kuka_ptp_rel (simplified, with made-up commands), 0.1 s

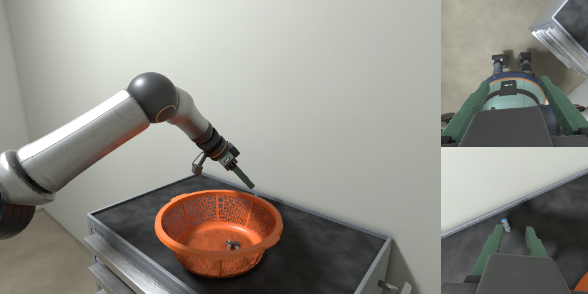R joints -30 128 -6 79 -92 47 -89, 462 -681 78, 24 -61 -75, -96 -26 -9, 35. L joints 160 -4 -110 60 -18 109 -117, 282 -40 374, 0 0 -100, 0 -100 0, 80. Torso joints 353. Camera -359 -557 426, 96 -5 -28, -5 -100 0

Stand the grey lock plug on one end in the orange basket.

R: PTP_REL {A1 -2.09, A2 0.61, A3 0.25, A4 -0.52, A5 -1.75, A6 -1.34, A7 0.13}
